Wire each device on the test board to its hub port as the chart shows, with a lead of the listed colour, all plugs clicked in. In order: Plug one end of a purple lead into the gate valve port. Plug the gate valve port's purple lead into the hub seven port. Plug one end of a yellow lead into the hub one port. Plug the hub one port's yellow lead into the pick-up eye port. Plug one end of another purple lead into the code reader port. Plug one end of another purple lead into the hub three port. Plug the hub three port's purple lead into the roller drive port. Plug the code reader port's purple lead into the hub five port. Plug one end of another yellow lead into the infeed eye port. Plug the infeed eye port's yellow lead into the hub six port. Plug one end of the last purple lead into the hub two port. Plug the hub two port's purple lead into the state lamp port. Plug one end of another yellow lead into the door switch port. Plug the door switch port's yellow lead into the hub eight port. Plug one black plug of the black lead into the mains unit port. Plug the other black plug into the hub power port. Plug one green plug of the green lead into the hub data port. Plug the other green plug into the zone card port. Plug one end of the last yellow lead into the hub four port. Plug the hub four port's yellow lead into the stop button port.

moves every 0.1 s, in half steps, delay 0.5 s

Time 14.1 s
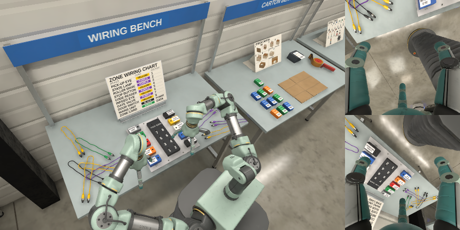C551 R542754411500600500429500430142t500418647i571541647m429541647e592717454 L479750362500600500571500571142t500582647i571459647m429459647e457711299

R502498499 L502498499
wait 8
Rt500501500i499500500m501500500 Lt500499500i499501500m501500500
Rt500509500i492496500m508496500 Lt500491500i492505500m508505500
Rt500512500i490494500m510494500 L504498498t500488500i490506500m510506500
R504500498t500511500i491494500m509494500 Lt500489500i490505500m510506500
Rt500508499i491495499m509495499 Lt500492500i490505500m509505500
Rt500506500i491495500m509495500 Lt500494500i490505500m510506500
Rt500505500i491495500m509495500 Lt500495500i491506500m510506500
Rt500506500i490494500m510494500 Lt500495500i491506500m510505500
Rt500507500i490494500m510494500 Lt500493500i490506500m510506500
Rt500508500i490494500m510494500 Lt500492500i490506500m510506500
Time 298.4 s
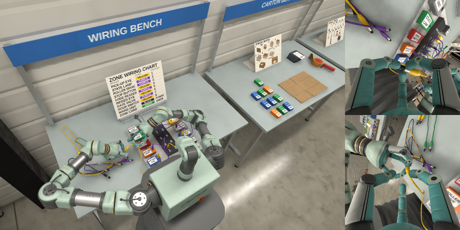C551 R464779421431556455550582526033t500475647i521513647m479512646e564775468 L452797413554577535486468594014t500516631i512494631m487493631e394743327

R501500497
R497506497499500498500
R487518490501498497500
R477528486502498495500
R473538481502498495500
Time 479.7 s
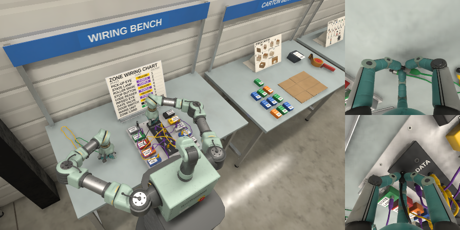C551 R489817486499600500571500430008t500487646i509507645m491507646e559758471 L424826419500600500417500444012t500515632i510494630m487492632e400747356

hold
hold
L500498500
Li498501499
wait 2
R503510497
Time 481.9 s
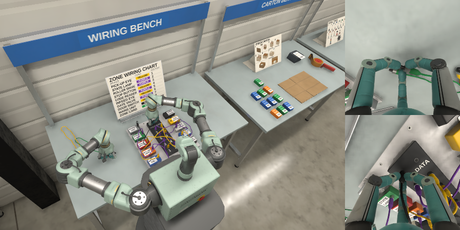C551 R490816486500600499571500430008t500487646i510507646m490507646e559757471 L424826419500600500417500444013t500515632i511493632m487492632e399747356

Rt500492501i508504501m492504501 L468430522525500498500t500493495i499501500
Rt500492501i509504502m491504501 L454404530536500498500i498501499m507509493
Rt500495501 L445390536542500498500t500492494
R504498498t500499500i503501500m497501500 L440382538544500497500
R504494498 L439380541544500497500m508510493
R504482498i499500500m501500500 L437378541546500496500
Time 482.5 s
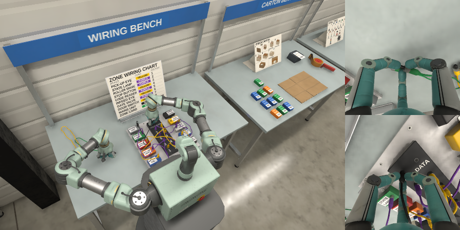C551 R489816486500600499571500430013t500485645i512508645m488507645e559757471 L422822421500600504417502444013t500515632i511493631m487492632e399746354

R504468498 L439378541547500498500
R504452498 L439376541547498498500e495486461
R504438498 L443376539547498498500e496486465
R502422499 L447374535547500498500
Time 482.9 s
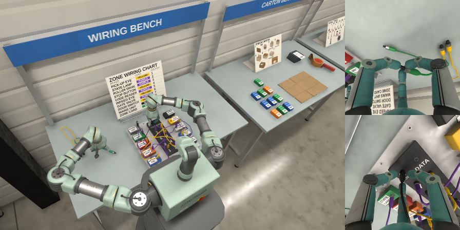C551 R489815486500600500572500430027t500478647i519511647m481511647e559757471 L414807427502597525417515446013t500515632i511493631m487492632e396742345

R502410499 L455370532547500498500
R502412499 L461368525547500498500
R503422497t500496500i504502500m496502500 L466364523547500498500
R503444497 L469362519547500498500
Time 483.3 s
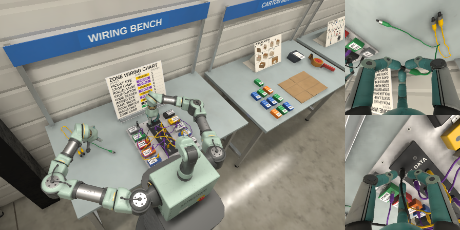C551 R490810486500600500571500430026t500479647i518511647m482511647e559753472 L403786435503587550418530452013t500515632i511493631m487492632e395739335

R504466498 L471362519547500498500
L474362520547500498500
L474362520547500498500
L475366519542500498500t500491494i498503499m509511492
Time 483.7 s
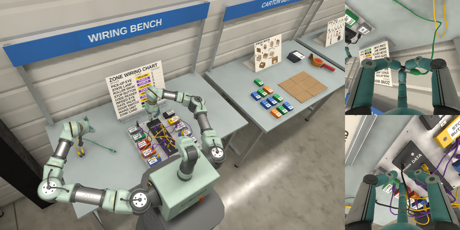C551 R489797486500600500571500430027t500478647i519511647m481511647e559744472 L396766440504572569418542461013t500515632i511493631m487492632e394738330

L478372516538500497500i499502500m508510492e503486512
L485384511528500499500
L492396506519498499500t500492495
L499408503m508510493
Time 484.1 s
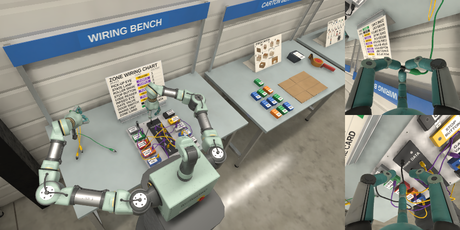C551 R489793486500600500571500430034t500475647i522513647m478513647e559742471 L391745443505553584419551472012t500515632i511493631m487492632e394737327

L503414501504500500500
L504418500503500501500
L504418498
L506418498
